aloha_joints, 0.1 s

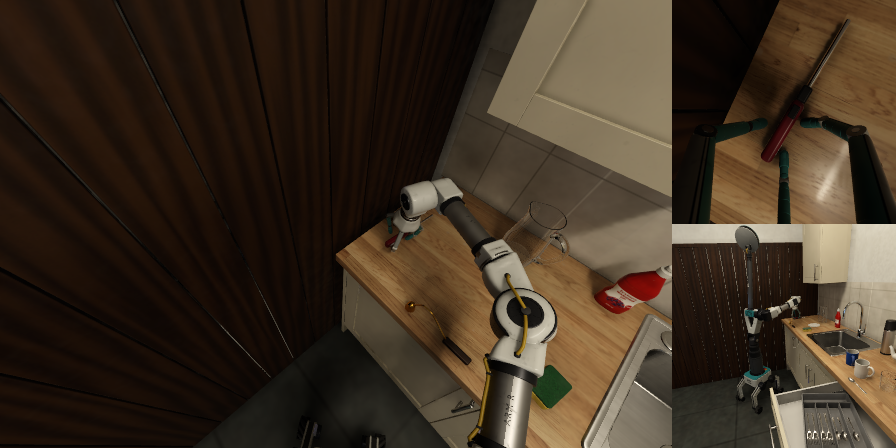R joints 112 19 -110 50 -74 75 -18, 787 -87 929, 22 4 -97, -66 -73 -18, 57, tips 0 -35 200, 30 17 200, -30 17 199. Torso joints 250. Base. Head 11 52. Camera 166 9 1767, 60 13 -79, 20 -98 0
[1.961, 0.328, -1.917, 0.878, -1.297, 1.316, -0.313, 0.32, 0.000, -0.035, 0.200, 0.030, 0.017, 0.200, -0.030, 0.017, 0.199, 0.250, 0.000, 0.000, 0.000, 0.200, 0.901]

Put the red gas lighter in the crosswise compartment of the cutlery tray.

[1.959, 0.328, -1.919, 0.879, -1.299, 1.311, -0.312, 0.32, 0.000, -0.034, 0.200, 0.029, 0.017, 0.200, -0.029, 0.017, 0.200, 0.250, 0.000, 0.000, 0.000, 0.200, 0.901]
